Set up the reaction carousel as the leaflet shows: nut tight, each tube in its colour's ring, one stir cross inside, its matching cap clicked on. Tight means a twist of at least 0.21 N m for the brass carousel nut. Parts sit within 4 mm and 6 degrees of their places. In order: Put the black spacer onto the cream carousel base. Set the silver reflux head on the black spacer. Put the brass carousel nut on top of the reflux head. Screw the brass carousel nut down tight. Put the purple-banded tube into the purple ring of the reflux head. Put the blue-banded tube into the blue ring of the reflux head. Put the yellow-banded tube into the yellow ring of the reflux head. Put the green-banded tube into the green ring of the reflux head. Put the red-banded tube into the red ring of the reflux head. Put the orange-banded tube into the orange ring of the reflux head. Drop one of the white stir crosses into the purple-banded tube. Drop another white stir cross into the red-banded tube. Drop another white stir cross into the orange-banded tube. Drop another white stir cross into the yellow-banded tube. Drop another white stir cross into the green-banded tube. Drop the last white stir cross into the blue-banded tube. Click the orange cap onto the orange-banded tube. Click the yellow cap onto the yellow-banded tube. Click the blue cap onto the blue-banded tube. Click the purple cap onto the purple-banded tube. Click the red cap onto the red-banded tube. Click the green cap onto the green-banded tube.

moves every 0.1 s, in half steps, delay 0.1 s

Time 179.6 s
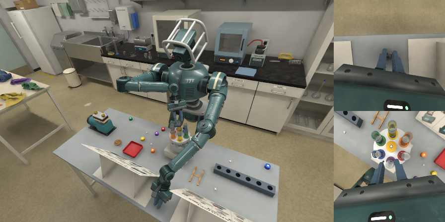C539 R504675438509594467404500474028e424619465 L465735339468588466428500569014e538658401

R494480502504504500500 L504484502
R484464504506510500500 L508468504
R460460509510518502500 L514454508
R434464516514526502500 L518446514
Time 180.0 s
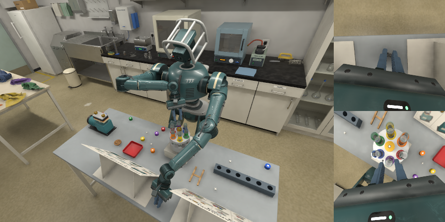C539 R501670439507595469402500479028e421616468 L466730339467588466428500569013e543653397

R417472520516528502500 L519444519e547444477
R413482522516530502500 L519442519e539446481
R413488524516530500500 L519442519
R413488524516530500500 L519442519502500500500
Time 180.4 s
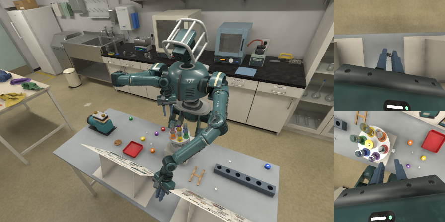C539 R485665443501598478400500498028e413615477 L470719343467588465428501569013e551644393

R413490524516530500500 L519442519
R413488522516530498500 L520442517
R415488522516528496500e464510567 L518450514
R421490520514526496500e472508561 L512462512
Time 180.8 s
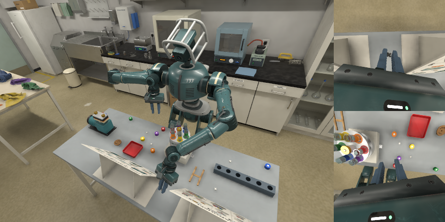C539 R464662448499600492403501523028e401618495 L475704347467588466428500569013e561633391

R438492516512522498500e481504547 L508478506
R456494511508516498500 L502492502
R478498505504508500500
hold
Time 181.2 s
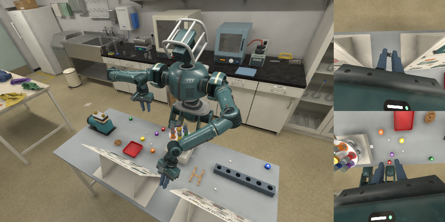C539 R452660452501600500407501537028e397619503 L476700348467588466428500569013e562631391

hold
hold
B499500500
B490500500
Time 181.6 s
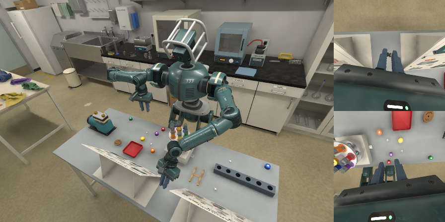C539 R452660452500600500407500537028e398619503 L476700348467588466428500569013e562631391

R500498500 B477500499
R502496504500500500500 B467500499
B467500499
B478500500
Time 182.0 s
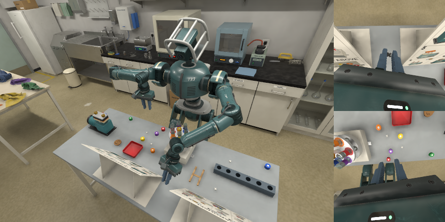C539 R456660459500600500407500537028e402619510 L480700356467588466428500569013e566631398

hold
hold
hold
hold
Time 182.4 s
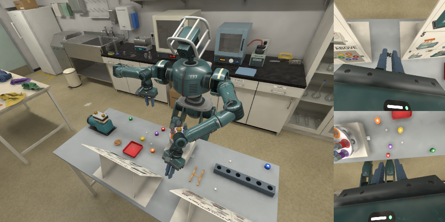C539 R458660464500600500407500537028e404619515 L483701360467588466428500569013e569631403

hold
hold
hold
R494524490500502500500 L502476514500498500500
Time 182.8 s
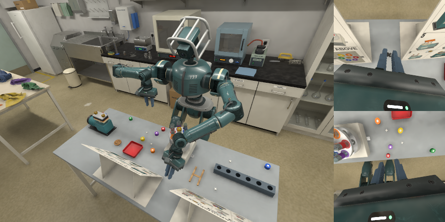C539 R458660464500600500407500537028e404619515 L483700360467588466428500569013e569631403

R489552478 L503454532500494500500
R483576468500504500500 L506444556500492500500
R481590461500506500500 L510448580500492500500
R481598463500506500500 L511452592500492500500
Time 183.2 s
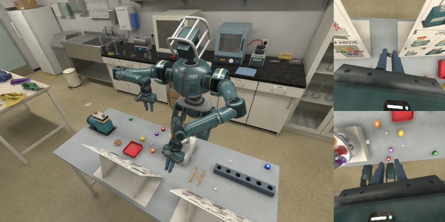C539 R456670459500600500408500539028e404624513 L483692368469588465426500567013e572626404

R483602468498506500500e500538488 L511458598502490500500
R485604470498506500500e502540486 L511460600502490500500
R487604474e502548484 L511460600500490500500
R491606480500504500500e506550484 L511458600500490500500
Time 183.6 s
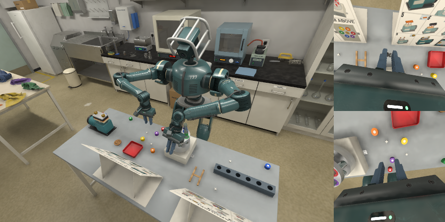C539 R452695451501600501410500544028e404636509 L487681391471588462421500561013e576615406

R492608484498506500500e508546484 L511458600502490500500
R494606488498506500500e508548488 L509460600502490500500
R496600492498506500500e510550488 L509462600502492498500e471456519
R498582496 L511466600502492498500
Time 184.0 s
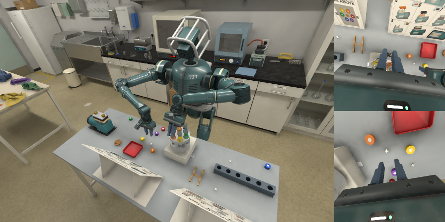C539 R451716448500600501412500547028e406644506 L489673410473588460417500555013e573609408

R500558500498504500500 L511476596500492500500
R500530500 L508500570500492500500
L505518542
L501516520502498498500
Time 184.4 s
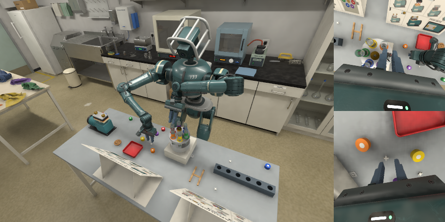C539 R451729448501600500413501549028e407651505 L492669430476588459414500550013e566601412

hold
hold
hold
R500504496500508500500 L500508502
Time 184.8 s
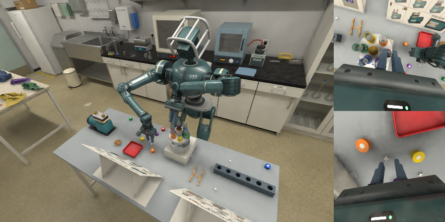C539 R450729447501600500413501550028e407651505 L492671432477588459413500550013e563602412

R502508492500518502500 L500516502
R502512490500526502500 L500520502
R502516490500528500500 L500516502
R502526492500518500500 L500510502
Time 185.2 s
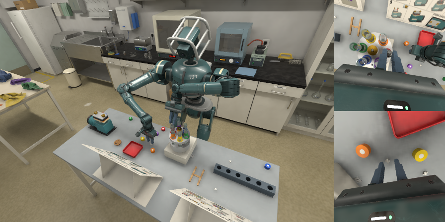C539 R451731446500600500421500562028e408652504 L492674432477588459413500550013e562603412

R502532494500508500500 L500504500
R500522498
hold
R500500500
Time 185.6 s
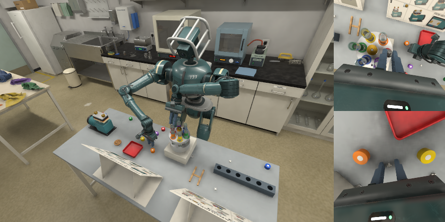C539 R451736445500600500425500567028e410655502 L492675433477588459413500550013e562604412

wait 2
L498500498
hold
L500500498
hold
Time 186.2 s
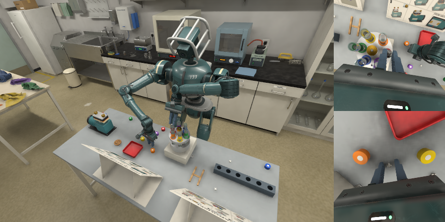C539 R451736445500600500425500567028e410655502 L492675432477588459413500550013e562604411

L500500500
hold
R500500500500500500485 L500500500500500500514
hold
hold
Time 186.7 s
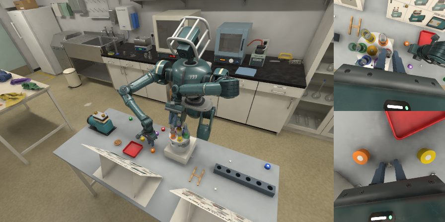C539 R451736445500600500425500567021e410655502 L492675432477588459413500550022e562604411

hold
R500496500 L500496500
R500474500500498500500 L502474498502498500500
R502446498 L506452492504498498500
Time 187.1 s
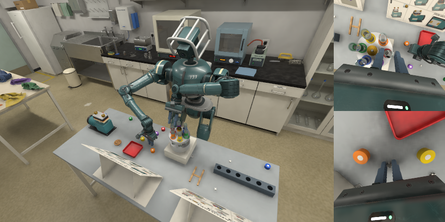C539 R451735445500600500425500566015e410655502 L492674432477588459413500550027e562604412

R506422496500496500500 L523448473506496496500
R510406494500494500500 L539460449508494496500e572494496
R516400488500492500500 L554488431510494496500e584516490
R524400485502492500500 L560518424510494494500e588532486
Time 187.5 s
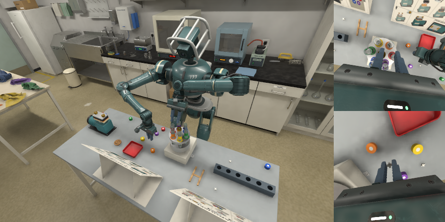C539 R453717444500600499423500563015e408648503 L498664424480591463412500547027e573601411

R535404481502494500500 L562538420510494494500e578542490
R543408475500494500500 L560544422510494494500e572542494
R551414471500492500500 L560548426510492494500
R557420466502492500500 L558550426510492494500
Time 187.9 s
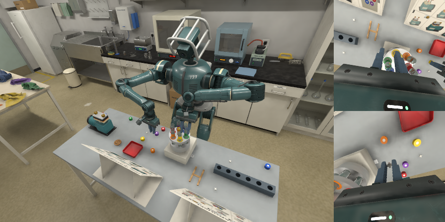C539 R461696439500600499419500559015e410638497 L511672407486594470409500542027e591609409

R565428462500494500500e544456445 L558552426510494494500
R569434460500494500500 L558552426510494494500
R573438460500494500500 L558550426510494496500
R573442458500494498500 L558550426510494496500
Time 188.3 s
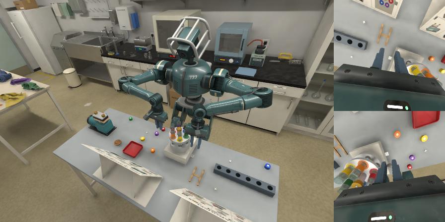C539 R477679430500600500416500554015e423627482 L525685388491597479407500537027e604621410

R573448458500492500500 L558552428510492494500e520522503
R567458462500492500500 L556556430510492494500e510520500
R551486471 L554562431510494496500e506526498
R530508483498498500500 L550568437510494496500e496530494
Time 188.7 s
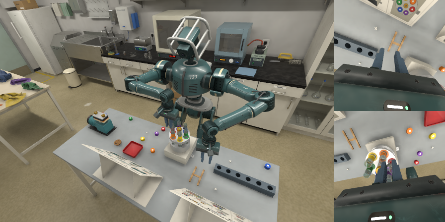C539 R492671422500600501413500550015e436623472 L537698372495599487405500533027e607627410

R512512490 L544576445510494496500e484528490
L537586453510494496500e476534487
L529592465510494496500
L521592477510494496500
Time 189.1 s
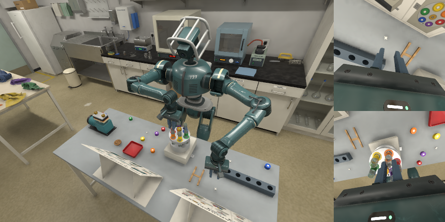C539 R493672421500600500413500550015e437624471 L546716362499600496404500528027e602634407

L512576486508494498500
L504556496504496498500
L500528500
L500508500500500500500
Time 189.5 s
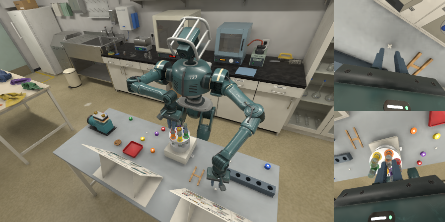C539 R493672421500600500413500550015e437624471 L547729360500600500403500525027e598640406

hold
hold
R502508500 L500500498500492500500
R504516500 L500502498500482500500
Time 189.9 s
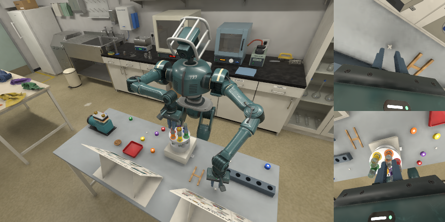C539 R493672421500600500413500550015e437624471 L547729360500600500403500525027e597641406

R504518498 L500504498500472500500
R502516498 L500504498500468500500
R500510500 L500502498500466500500
L498504498500464500500
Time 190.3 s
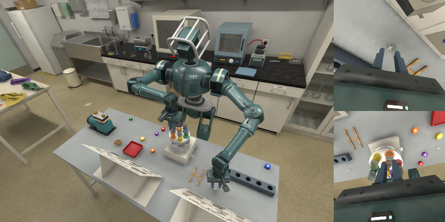C539 R494676421500600500413500550015e437625471 L547730360500600500400500504027e597641405

L498504498498464500500
L500504496498466500500
L500504496500466500500
L500504498500466500500
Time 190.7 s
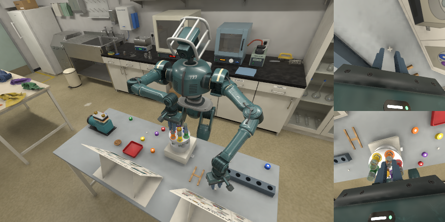C539 R494676421500600500413500550015e437625471 L547731359500600500404500473027e596642405

L500504498500466500500e496496500
L500504500500466500500
L498504498500466500500
L500506498500470500500
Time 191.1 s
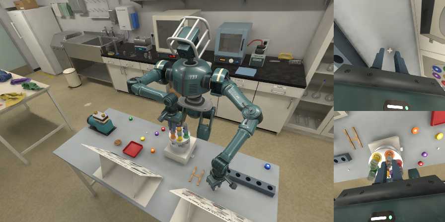C539 R494676421500600500413500550015e437625471 L547732359500600500412500452027e595642405

L500516498500482500500
L500526498498492500500
L500520500
hold
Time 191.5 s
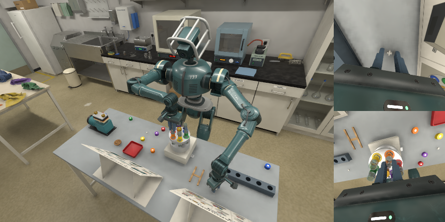C539 R494676421500600500413500550015e437625471 L547736358500600500419500441027e593644405

hold
R500500500500500500513 L500500500500502500485
hold
hold
hold
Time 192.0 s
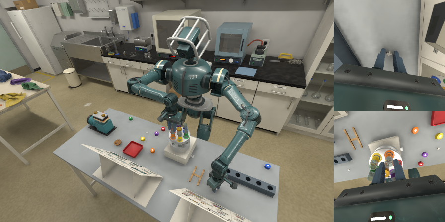C539 R494676421500600500413500550028e437625471 L547736358500600500418500442017e593644405

R500498500 L500496500
R496482504 L498476502500504500500
R488468514 L496448504500512500500
R467478535 L488424514502522500500
